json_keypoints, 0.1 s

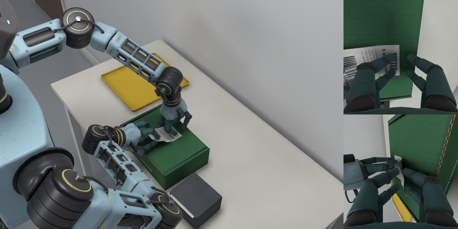R 442 26 121, 86 -1 -51, -51 -1 -86, 5, tips 19 -10 131, 19 11 130, -19 13 132, -19 -10 130. L 543 27 102, 13 0 -99, 99 0 13, 22, tips 19 19 131, 19 -19 131, -19 -18 131, -19 19 131. Base. Camera 23 -629 1020, 42 56 -72, 80 -60 1
{"right": {"points": [339.2, 26.7, 182.5, 448.6, 26.0, 131.8, 435.8, 25.8, 110.2], "thumb": [18.8, -10.4, 130.6], "index": [18.6, 10.9, 130.3], "middle": [-18.6, 13.1, 131.9], "ring": [-18.6, -9.8, 130.4]}, "left": {"points": [526.7, 27.6, 220.8, 563.3, 27.3, 104.6, 522.1, 27.5, 99.1], "thumb": [18.6, 19.3, 131.5], "index": [18.6, -18.5, 130.5], "middle": [-18.6, -18.4, 130.6], "ring": [-18.6, 18.5, 130.9]}, "base": [0.0, 0.0, 0.000]}

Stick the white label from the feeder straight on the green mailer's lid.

{"right": {"points": [333.2, 26.6, 183.2, 444.9, 26.6, 136.1, 427.2, 26.2, 106.7], "thumb": [18.9, -15.2, 130.6], "index": [18.6, 15.2, 130.4], "middle": [-18.6, 16.3, 130.5], "ring": [-18.6, -14.7, 130.4]}, "left": {"points": [526.6, 27.9, 216.7, 564.5, 27.8, 100.9, 521.9, 27.9, 94.9], "thumb": [18.6, 19.4, 131.5], "index": [18.6, -20.1, 131.4], "middle": [-18.6, -21.1, 131.6], "ring": [-18.6, 18.9, 131.0]}}
